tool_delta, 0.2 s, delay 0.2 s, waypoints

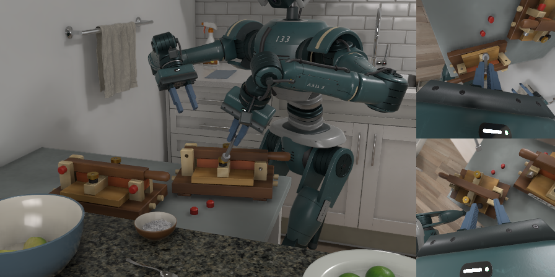R -62 324 1280, 34 79 -51, -89 8 -45, 36. L 61 345 1052, -29 86 42, -83 -44 34, 8. Base. Camera 543, 0 31 95, 100 1 0

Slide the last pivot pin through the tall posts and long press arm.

R563519523502530487500 L482549487473484500492 B500500500
